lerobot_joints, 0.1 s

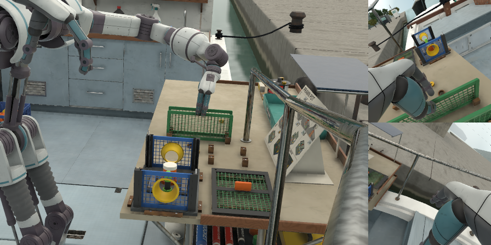R joints 15 86 37 95 86 -94 2, 502 -689 1417, 0 0 -100, 100 0 0, 119, tips 21 -14 152, 30 130 154, 6 130 155. L joints 85 63 -83 94 117 -65 -54, 627 300 1023, -15 -3 -99, -21 98 0, 13, tips 21 -41 153, 29 -76 155, 6 -74 155. Torso joints 551. Base. Camera 1020 -1632 1659, -22 92 -33, 97 25 6
{"right_j1.pos": 15.0, "right_j2.pos": 85.7, "right_j3.pos": 36.6, "right_j4.pos": 94.7, "right_j5.pos": 86.5, "right_j6.pos": -93.7, "right_j7.pos": 2.0, "right_grip.pos": 100, "right_thumb_x.pos": 21.3, "right_thumb_y.pos": -13.6, "right_thumb_z.pos": 151.9, "right_index_x.pos": 30.0, "right_index_y.pos": 129.6, "right_index_z.pos": 153.6, "right_middle_x.pos": 5.7, "right_middle_y.pos": 130.3, "right_middle_z.pos": 154.5, "left_j1.pos": 84.7, "left_j2.pos": 62.6, "left_j3.pos": -83.0, "left_j4.pos": 93.5, "left_j5.pos": 117.2, "left_j6.pos": -65.4, "left_j7.pos": -54.1, "left_grip.pos": 11, "left_thumb_x.pos": 21.1, "left_thumb_y.pos": -41.5, "left_thumb_z.pos": 153.4, "left_index_x.pos": 29.4, "left_index_y.pos": -75.6, "left_index_z.pos": 154.5, "left_middle_x.pos": 6.1, "left_middle_y.pos": -74.4, "left_middle_z.pos": 155.0, "t1.pos": 550.9, "forward.pos": 0.0, "left.pos": 0.0, "turn_left.pos": 0.0}

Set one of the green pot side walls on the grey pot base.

{"right_j1.pos": 15.0, "right_j2.pos": 85.6, "right_j3.pos": 36.6, "right_j4.pos": 94.7, "right_j5.pos": 86.4, "right_j6.pos": -93.8, "right_j7.pos": 2.0, "right_grip.pos": 100, "right_thumb_x.pos": 21.2, "right_thumb_y.pos": -13.5, "right_thumb_z.pos": 151.9, "right_index_x.pos": 30.0, "right_index_y.pos": 129.5, "right_index_z.pos": 153.6, "right_middle_x.pos": 5.7, "right_middle_y.pos": 130.2, "right_middle_z.pos": 154.5, "left_j1.pos": 84.0, "left_j2.pos": 62.5, "left_j3.pos": -83.0, "left_j4.pos": 93.3, "left_j5.pos": 117.0, "left_j6.pos": -64.9, "left_j7.pos": -54.5, "left_grip.pos": 5, "left_thumb_x.pos": 21.1, "left_thumb_y.pos": -45.3, "left_thumb_z.pos": 153.4, "left_index_x.pos": 29.4, "left_index_y.pos": -70.7, "left_index_z.pos": 154.5, "left_middle_x.pos": 6.0, "left_middle_y.pos": -70.8, "left_middle_z.pos": 154.0, "t1.pos": 550.9, "forward.pos": -0.1, "left.pos": -0.1, "turn_left.pos": 0.0}
